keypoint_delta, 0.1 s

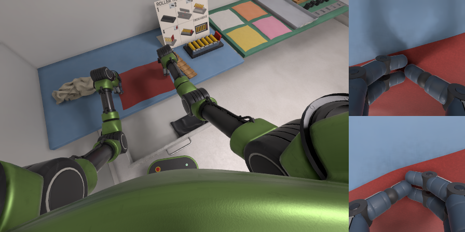R -59 729 664, 0 100 0, 14 0 -99, 0, tips 0 -3 139, 12 7 143, -12 6 143. L -360 729 514, 0 100 0, -3 0 100, 0, tips 0 6 141, 12 -8 143, -12 -9 143. Base. Head -9 66. Camera 1543, 0 91 41, 100 0 0

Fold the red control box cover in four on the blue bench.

R500500500498499512502499488t500488506i500508504m500507503 L500500500500500511500500489t500508504i500495503m500495503 B500500500
